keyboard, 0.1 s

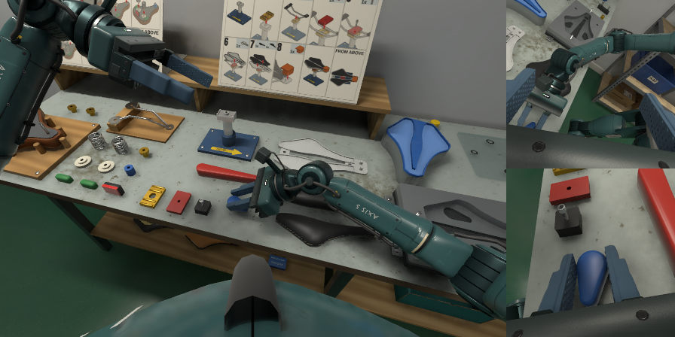R -45 482 347, -81 57 15, 19 1 98, 31. L -85 176 332, 89 42 -19, -5 -32 -95, 110. Base. Head 0 47. Camera 1331, 0 73 68, 100 0 0

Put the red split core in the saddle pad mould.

R> d9 r10 s1 x31 L> d4 f17 w6 i1 e1 x40
